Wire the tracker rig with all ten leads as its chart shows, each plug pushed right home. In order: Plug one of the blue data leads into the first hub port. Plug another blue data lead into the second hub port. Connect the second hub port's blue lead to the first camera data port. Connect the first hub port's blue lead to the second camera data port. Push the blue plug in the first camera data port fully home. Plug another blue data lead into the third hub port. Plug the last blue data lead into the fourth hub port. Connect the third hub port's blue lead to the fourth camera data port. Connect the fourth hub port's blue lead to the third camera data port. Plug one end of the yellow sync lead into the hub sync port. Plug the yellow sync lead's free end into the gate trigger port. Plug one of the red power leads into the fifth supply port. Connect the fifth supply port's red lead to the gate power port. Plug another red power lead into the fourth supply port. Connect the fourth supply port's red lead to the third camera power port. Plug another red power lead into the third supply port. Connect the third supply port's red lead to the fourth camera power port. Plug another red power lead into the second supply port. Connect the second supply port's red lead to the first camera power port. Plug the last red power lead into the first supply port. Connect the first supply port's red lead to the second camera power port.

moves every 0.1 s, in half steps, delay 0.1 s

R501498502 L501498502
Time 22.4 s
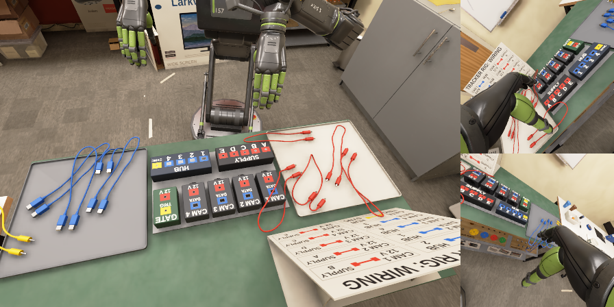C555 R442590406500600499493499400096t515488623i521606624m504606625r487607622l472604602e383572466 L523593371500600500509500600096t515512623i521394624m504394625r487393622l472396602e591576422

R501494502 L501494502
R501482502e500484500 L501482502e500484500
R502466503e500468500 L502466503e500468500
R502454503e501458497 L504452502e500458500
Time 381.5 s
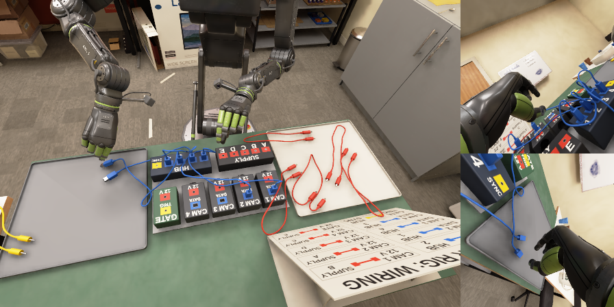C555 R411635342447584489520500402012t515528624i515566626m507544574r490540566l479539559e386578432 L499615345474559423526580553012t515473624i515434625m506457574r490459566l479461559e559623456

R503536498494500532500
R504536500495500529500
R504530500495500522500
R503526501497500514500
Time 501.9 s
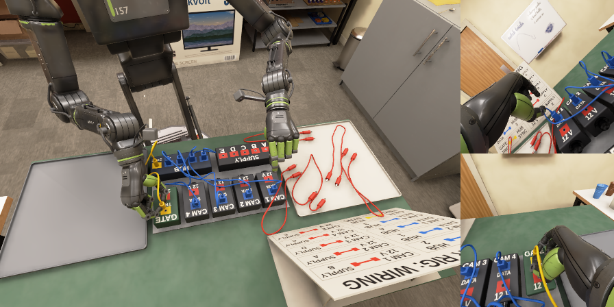C555 R463633300556581482470499405003t518533608i518555610m507545563r490543555l478542551e383619375 L533615322504584445508554584012t515473624i515434625m506457574r490459566l479461559e549588442

L498498463528514515500
L499496461527516514500
L498496459527516514500
L497494457526516512500
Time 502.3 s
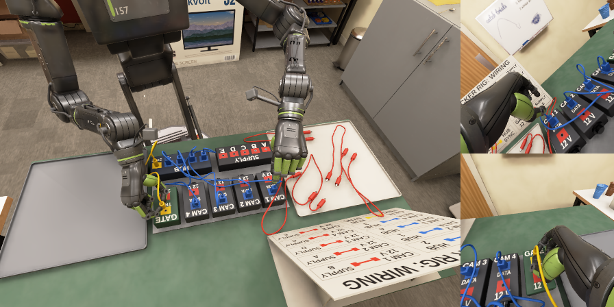C555 R463633300556581482470499405003t518533608i518555610m507545563r490543555l478542551e383619375 L533616316491592463512538592012t515473624i515434625m506457574r490459566l479461559e552577431

L495496458525516510500e467476417
L496496467519514507500e467480431
L496496479512510504500
L496496490507504503500
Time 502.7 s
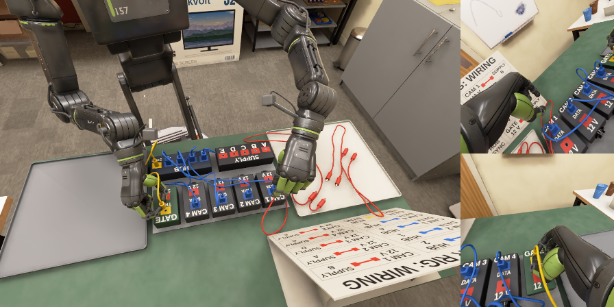C555 R463633300556581482470499405003t518533608i518555610m507545563r490543555l478542551e383619375 L533616307480596481521523595012t515473624i515434625m506457574r490459566l479461559e546572414

hold
hold
L499498503
hold
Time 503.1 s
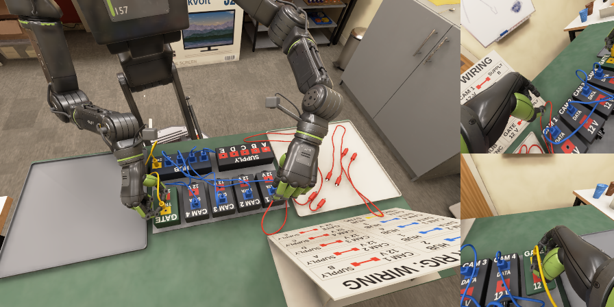C555 R463633300556581482470499405003t518533608i518555610m507545563r490543555l478542551e383619376 L532615306479596485522520595012t515473624i515434625m506457574r490459566l479461559e544571411

R500498500496502500500
R500498500489508505500e503500501
R499498503485512507500e500498493
R501496502485512507500
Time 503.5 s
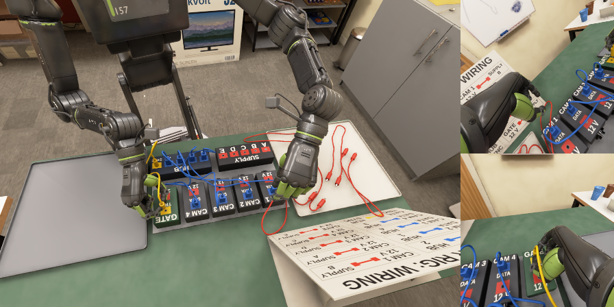C555 R463633300555581477468495405003t518533608i518555610m507545563r490543555l478542551e383619376 L532616306479597485522520595012t515473624i515434625m506457574r490459566l479461559e544571411

R501498502489508505500e506500499
R499498503494504501500
hold
hold
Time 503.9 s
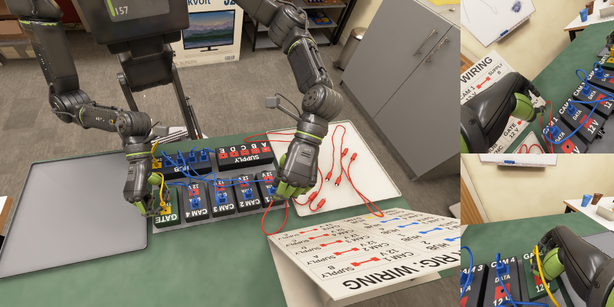C555 R463633300550580467462486408003t518533608i518555610m507545563r490543555l478542551e383619376 L532616306479596485522520595012t515473624i515434625m506457574r490459566l479461559e544571411

hold
R498500501501500497500
R498504501500498496500
R497508502500498496500
R497508502500498496500
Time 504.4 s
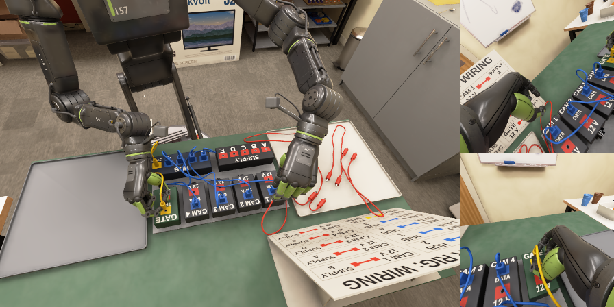C555 R463633300552579468463487408003t518533608i518555610m507545563r490543555l478542551e382620376 L532616306479596485522520595012t515473624i515434625m506457574r490459566l479461559e544571411

R498508501
R498508501
R497508502t500512493i503485491
R497508502t501514491i504483489
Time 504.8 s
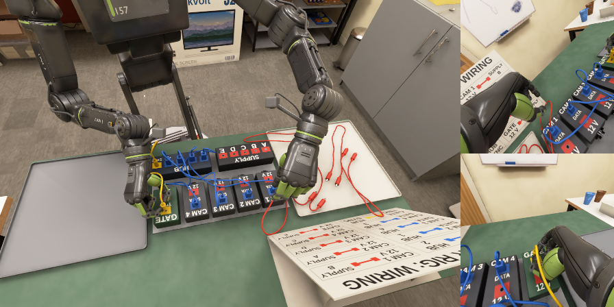C555 R463635300554578468463487408003t518533608i518555610m507545563r490543555l478542551e382620377 L532615306479596485522520595012t515473624i515434625m506457574r490459566l479461559e544571411

Rt501517490i504482488
Rt501519488i504480486
R498502501498500501500t501521487i505478484
Rt502523485i506477482
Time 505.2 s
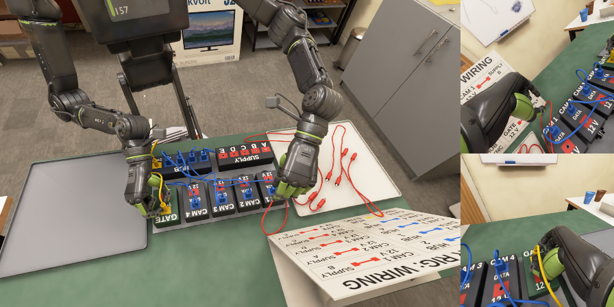C555 R463635300554578468463487408003t519533608i519555610m507545563r490543555l478542551e382620377 L532616306479596485522520595012t515473624i515434625m506457574r490459566l479461559e544571411

Ri505477482
Rt502526482i506475479
R497504499t503527480i507473477
R497506499t503528479i507473476
